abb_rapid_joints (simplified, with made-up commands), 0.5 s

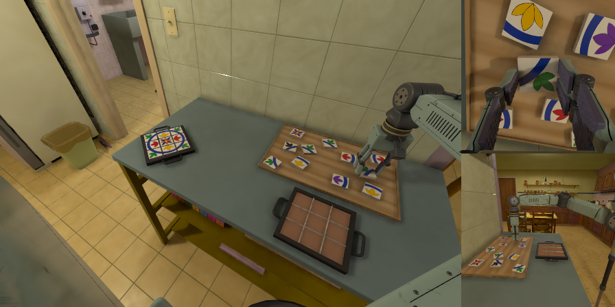R joints 43 107 -98 73 108 -87 9, 836 -72 56, 1 0 -100, -33 94 -1, 47. Torso joints 590. Base. Head 34 43. Camera 225 47 527, 61 41 -68, 56 -83 0
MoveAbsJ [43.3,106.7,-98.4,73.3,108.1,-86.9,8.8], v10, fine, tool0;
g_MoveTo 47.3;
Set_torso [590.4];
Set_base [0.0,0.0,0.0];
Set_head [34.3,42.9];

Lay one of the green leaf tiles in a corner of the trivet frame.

MoveAbsJ [51.4,108.9,-91.0,98.3,108.7,-86.6,34.5], v300, fine, tool0;
g_MoveTo 38.0;
